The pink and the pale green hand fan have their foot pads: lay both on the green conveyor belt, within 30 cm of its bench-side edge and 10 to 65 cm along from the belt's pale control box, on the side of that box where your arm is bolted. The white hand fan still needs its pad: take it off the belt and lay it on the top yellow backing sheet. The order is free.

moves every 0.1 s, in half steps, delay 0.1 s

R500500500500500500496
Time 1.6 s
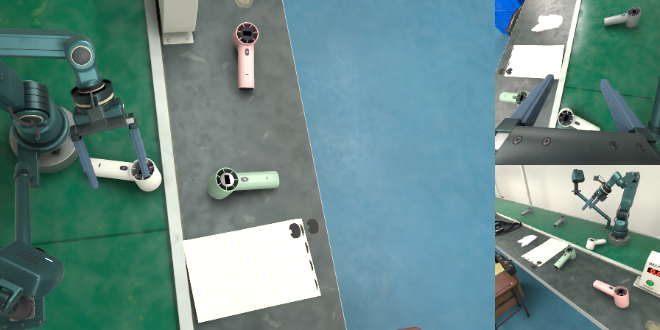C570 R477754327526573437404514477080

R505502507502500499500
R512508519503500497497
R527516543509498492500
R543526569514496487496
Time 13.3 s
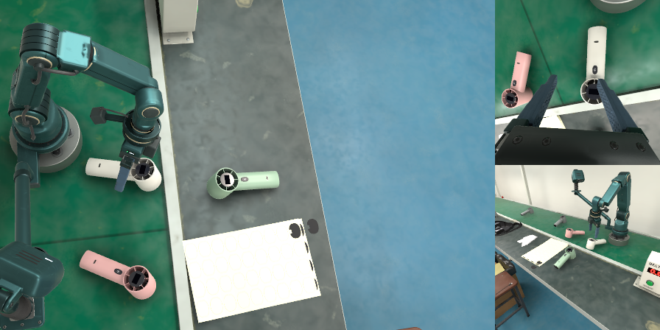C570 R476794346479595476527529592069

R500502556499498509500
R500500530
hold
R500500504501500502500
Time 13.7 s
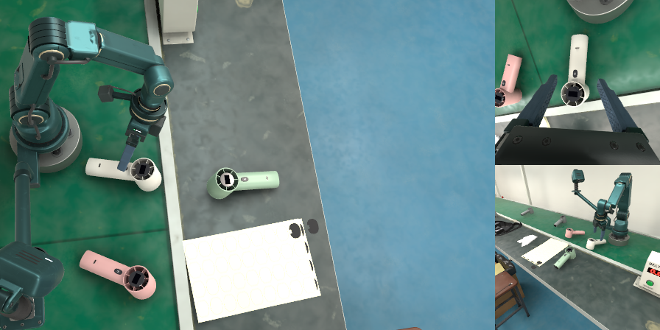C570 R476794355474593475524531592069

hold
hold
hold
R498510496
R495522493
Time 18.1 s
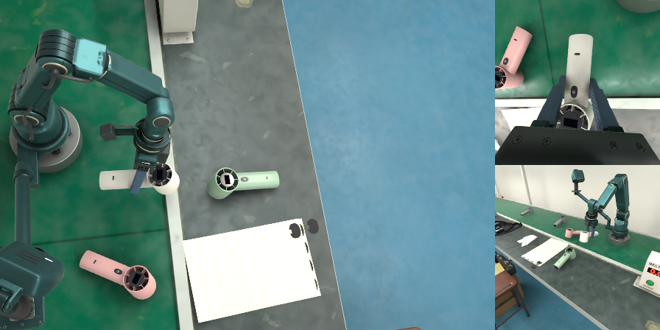C570 R483797339481595477502524597038

R595500413502434490500
R594498416501432491500
R594498416496432491500
R594498416492432492500
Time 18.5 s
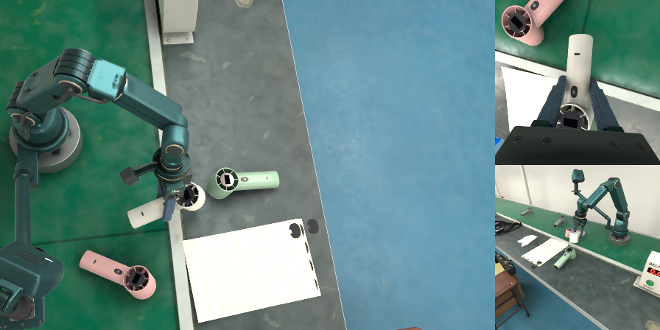C570 R498797325495597475467522592038

R594500416490434491500
R596502415486434493500
R597506412484434494500
R599514411481436495500
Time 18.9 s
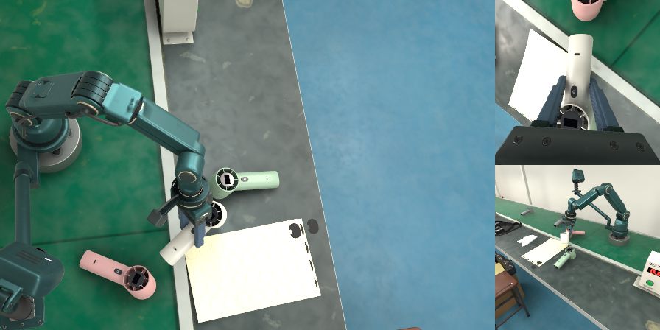C570 R514798311509595470437528572038

R595526413479440496500
R580542428481454497500
R558554447486468497500
R535554470
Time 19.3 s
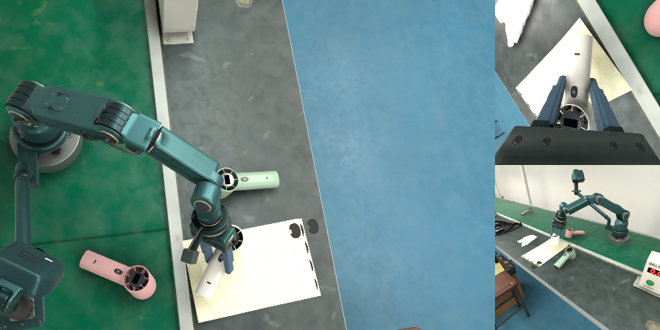C570 R528803297520592466418535546038

R518544486
R507530497
R503518501500498500531
hold
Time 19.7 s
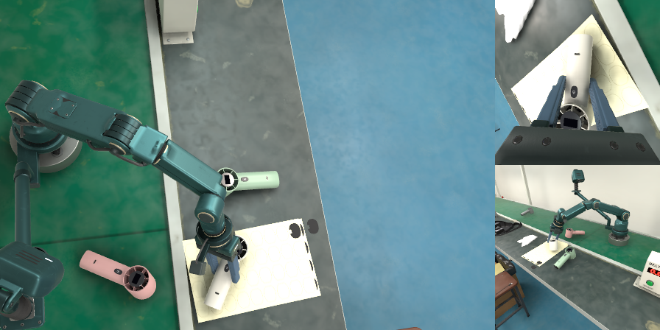C570 R531810294523591464416537541038

hold
hold
R500502500
hold
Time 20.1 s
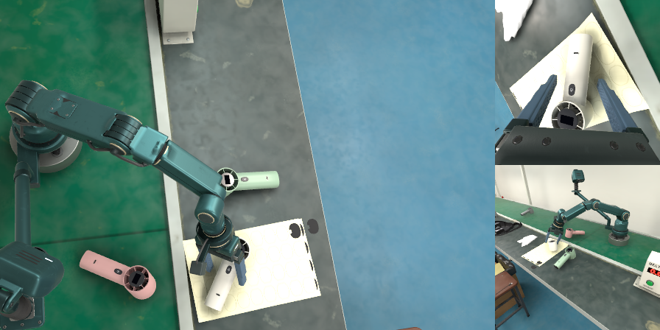C570 R531811295523591465416537540069

hold
hold
R496486506
R492468512502502499500
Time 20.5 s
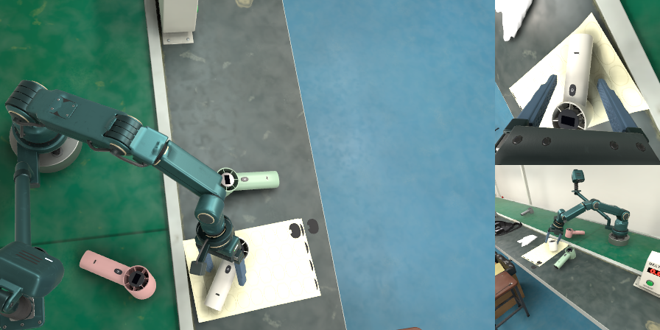C570 R531811294523591465416537540069

R489440524505506496500
R486420539509512492500
R489412555513522486500
R493420570520530481500
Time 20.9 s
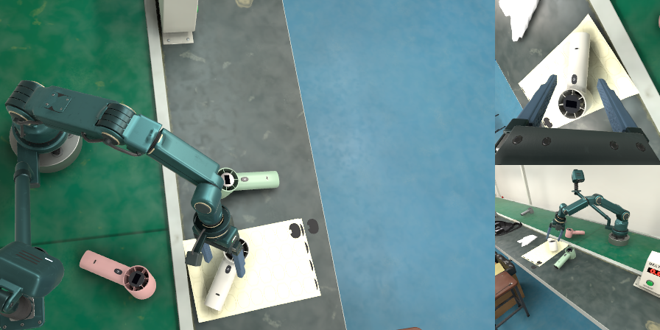C570 R529799300525591467420539547069

R501436582524534479500
R508454590528536479500
R513470595529536481500
R515484596530536483500
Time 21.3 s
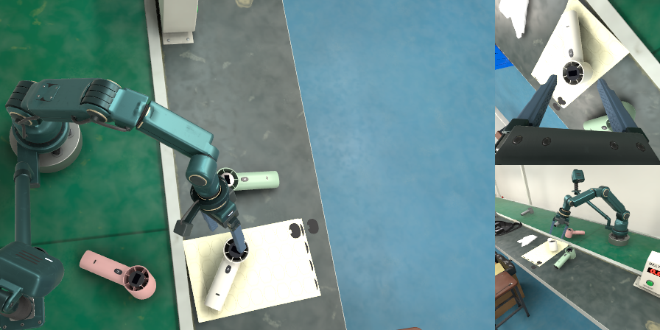C570 R530790312530592473434540564069

R518496597530536483500
R520506596530536485500
R520514598531538487500
R520520598532536488500
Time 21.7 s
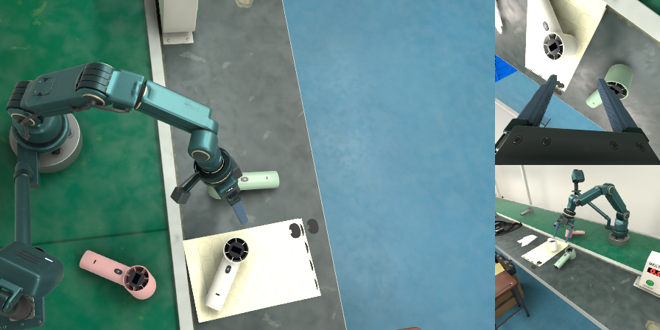C570 R533790328534592482454533582069

R521524593531534491500
R519526585527530493500
R514524568520522496500
R511518550514516498500
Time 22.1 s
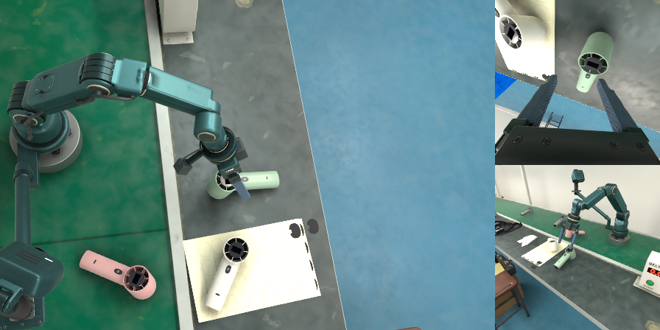C570 R537794343536593490472521594069

R504510529
hold
R500502504
hold
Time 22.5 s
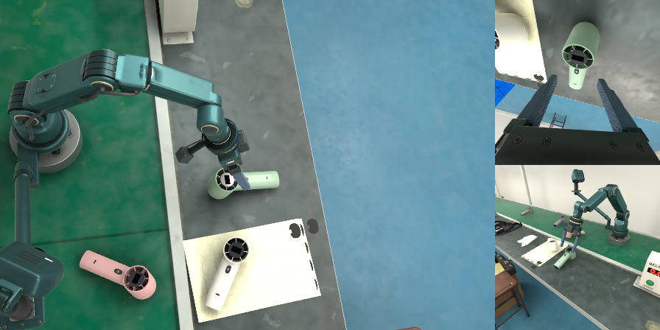C570 R537795348536593492477517596069

hold
R504510498
R510522498
R517542495502502499500
R524558494
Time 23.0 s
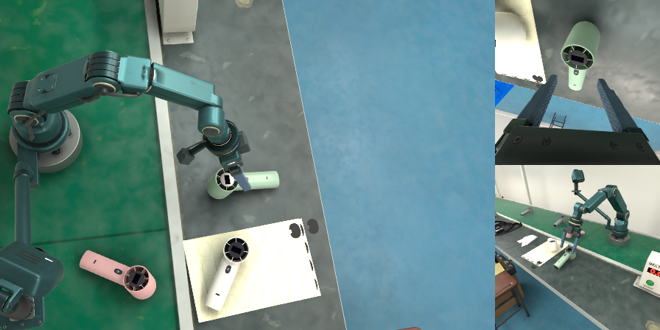C570 R538797348536593493477516596069

R527566493
R526566495
R522556495
R516542497
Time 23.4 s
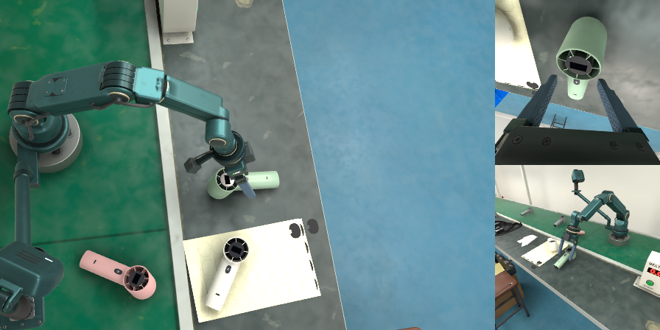C570 R542808347536593493478516596069

R510526498
R506516499
hold
R502504499500502500500
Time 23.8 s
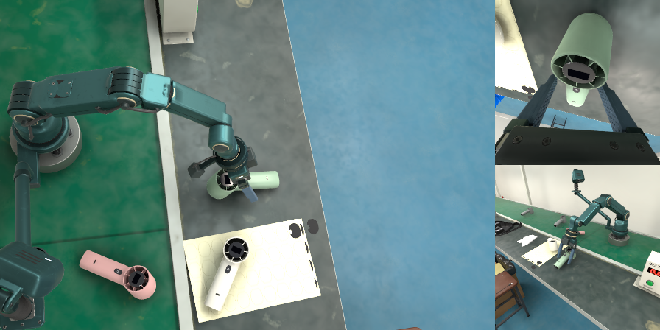C570 R544813347536593493478516596069

hold
R500500500500500500460
R500500500500500500460
R500500500500500500460
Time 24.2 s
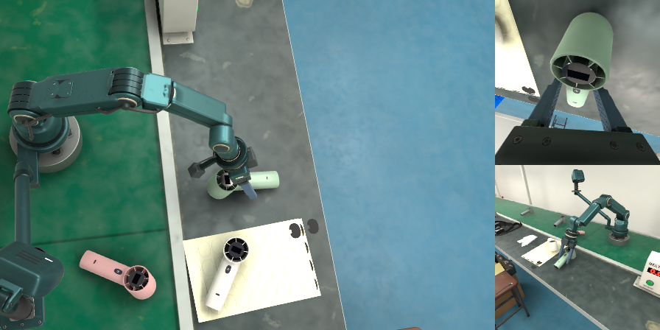C570 R544813347536593493479516596038

R500500500500500500490
R500500500500500500490
R500500500500500500490
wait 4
R500486500
R500470500
R500442500
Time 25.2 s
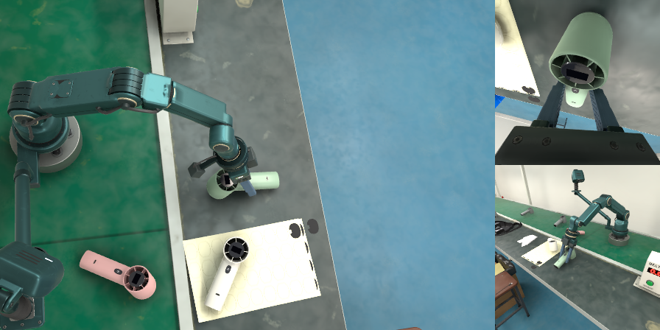C570 R544812347536593493479516596038

R500426500
R500426500
R500440500
R500464500
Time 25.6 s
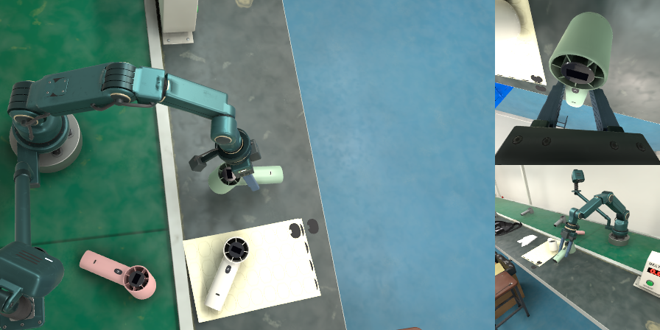C570 R544801347536593493479516596038

hold
hold
hold
hold
R485500496500508500500
